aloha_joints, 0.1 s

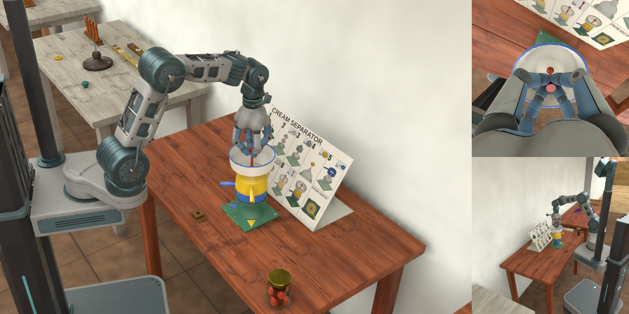R joints 50 -70 23 91 3 67 105, 555 4 249, 0 -2 -100, 3 -100 2, 10, tips 0 -13 156, 14 0 157, 0 17 157, -15 0 156. Torso joints 554. Base. Camera 197 -1358 1216, 18 80 -58, 98 -22 0
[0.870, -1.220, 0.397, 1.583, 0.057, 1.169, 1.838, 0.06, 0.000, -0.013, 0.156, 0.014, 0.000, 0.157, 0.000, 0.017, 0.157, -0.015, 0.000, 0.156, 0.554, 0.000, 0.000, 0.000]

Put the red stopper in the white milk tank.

[0.875, -1.222, 0.392, 1.588, 0.056, 1.169, 1.836, 0.00, 0.000, 0.010, 0.142, -0.020, 0.000, 0.132, 0.000, -0.018, 0.133, 0.018, 0.000, 0.133, 0.554, 0.000, 0.000, 0.000]
